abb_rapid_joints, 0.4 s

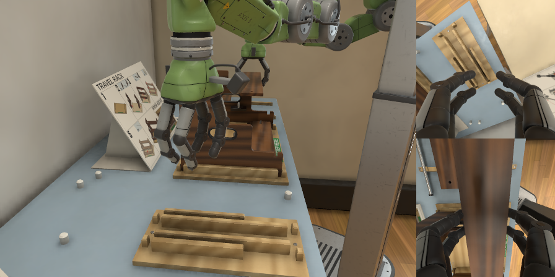R joints -34 -28 82 58 120 147 -56, 393 9 195, 1 -1 -100, -86 -50 0, 71, tips 18 -44 146, 18 44 146, -18 43 147, -18 -44 147. L joints 90 24 58 25 128 137 -53, 76 741 245, 0 0 -100, 1 100 0, 36, tips 18 26 146, 18 -26 147, -18 -26 147, -18 26 147. Torso joints 757. Base. Camera -222 1093 458, 56 -73 -38, -79 -61 0
T_ROB_R: MoveAbsJ [-33.7,-28.4,82.3,58.2,120.2,146.6,-55.9], vmax, fine, tool0;
T_ROB_R: g_MoveTo 71.3;
T_ROB_R: Set_thumb [18.4,-43.8,146.5];
T_ROB_R: Set_index [18.4,43.5,146.5];
T_ROB_R: Set_middle [-18.4,43.5,146.5];
T_ROB_R: Set_ring [-18.4,-43.8,146.6];
T_ROB_L: MoveAbsJ [90.5,24.1,57.8,25.4,128.0,137.0,-52.9], vmax, fine, tool0;
T_ROB_L: g_MoveTo 35.8;
T_ROB_L: Set_thumb [18.2,25.7,146.3];
T_ROB_L: Set_index [18.4,-26.0,146.6];
T_ROB_L: Set_middle [-18.4,-25.5,146.6];
T_ROB_L: Set_ring [-18.4,25.8,146.6];
Set_torso [756.6];
Set_base [0.0,0.0,0.0];

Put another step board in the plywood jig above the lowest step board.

T_ROB_R: MoveAbsJ [-47.2,-22.2,77.4,57.7,119.1,148.6,-44.0], vmax, fine, tool0;
T_ROB_R: g_MoveTo 56.2;
T_ROB_R: Set_thumb [18.4,-16.7,141.5];
T_ROB_R: Set_index [18.4,2.0,135.5];
T_ROB_R: Set_middle [-18.4,2.5,135.5];
T_ROB_R: Set_ring [-18.4,-1.2,135.0];
T_ROB_L: MoveAbsJ [90.5,24.0,57.9,25.4,128.0,137.1,-52.9], vmax, fine, tool0;
T_ROB_L: Set_thumb [18.2,25.1,146.4];
T_ROB_L: Set_index [18.4,-25.5,146.4];
T_ROB_L: Set_middle [-18.4,-25.2,146.2];
T_ROB_L: Set_ring [-18.4,25.7,146.6];
Set_base [-0.1,0.0,0.0];
